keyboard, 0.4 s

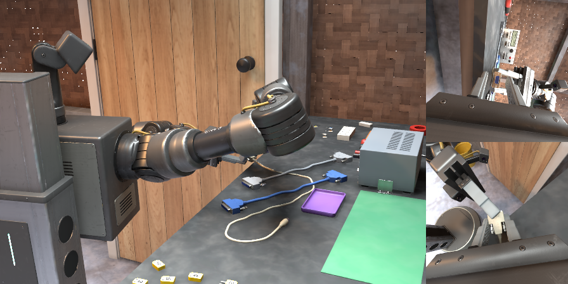R 85 488 1304, -35 77 54, 82 -3 57, 31. L 70 488 1322, 91 13 -39, 8 -99 -14, 39. Camera 523, -1 32 95, 100 4 0

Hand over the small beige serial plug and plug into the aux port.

R> d3 f3 w6 e2 x31 L> a22 r5 w22
